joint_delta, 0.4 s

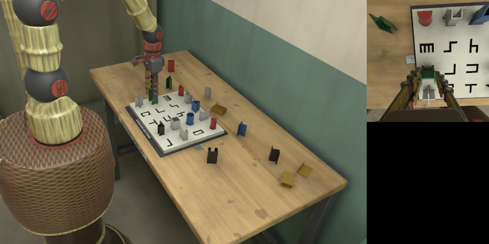R joints -31 5 46 96 0 32 24, 447 256 78, 1 1 -100, 12 -99 -1, 35. Torso joints 268. Base. Camera 70 -939 876, 32 72 -61, 93 -37 4

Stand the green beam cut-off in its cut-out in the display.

R499511508497500485500465
